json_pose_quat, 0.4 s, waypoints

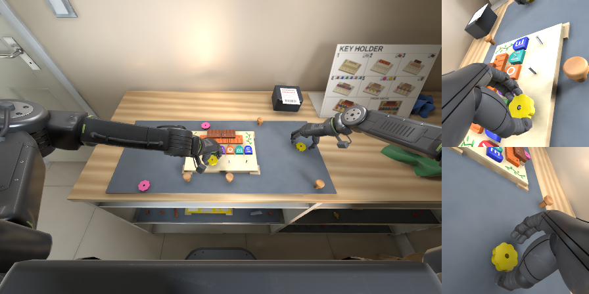R 529 -327 29, -1 0 -100, 51 86 0, 53, tips 13 7 104, 20 72 105, 6 72 105, -8 34 56, -18 33 50. L 445 31 49, 1 1 -100, -69 72 0, 32, tips 13 -17 104, 20 -62 105, 5 -62 105, -8 -35 47, -18 -35 42. Base. Head 0 54. Camera 127 -1 565, 59 0 -81, 0 -100 0
{"right": {"position": [0.529, -0.327, 0.029], "rotation": [0.003, -0.262, -0.965, 0.001], "gripper": 0.053, "thumb": [0.013, 0.007, 0.104], "index": [0.020, 0.072, 0.105], "middle": [0.006, 0.072, 0.105], "ring": [-0.008, 0.034, 0.056], "little": [-0.018, 0.033, 0.050]}, "left": {"position": [0.445, 0.031, 0.049], "rotation": [0.004, -0.371, 0.929, 0.002], "gripper": 0.032, "thumb": [0.013, -0.017, 0.104], "index": [0.020, -0.062, 0.105], "middle": [0.005, -0.062, 0.105], "ring": [-0.008, -0.035, 0.047], "little": [-0.018, -0.035, 0.042]}, "base": [0.000, 0.000, 0.000], "head": [0.001, 0.941]}

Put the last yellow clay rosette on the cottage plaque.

{"right": {"position": [0.529, -0.327, 0.022], "rotation": [-0.002, -0.262, -0.965, -0.004], "middle": [0.006, 0.073, 0.105], "ring": [-0.009, 0.034, 0.056], "little": [-0.018, 0.033, 0.049]}, "left": {"position": [0.445, 0.031, 0.038], "rotation": [-0.001, -0.373, 0.928, 0.000], "gripper": 0.017, "thumb": [0.014, -0.039, 0.098], "index": [0.019, -0.051, 0.102], "middle": [0.005, -0.050, 0.101], "little": [-0.018, -0.034, 0.043]}, "head": [0.005, 0.940]}
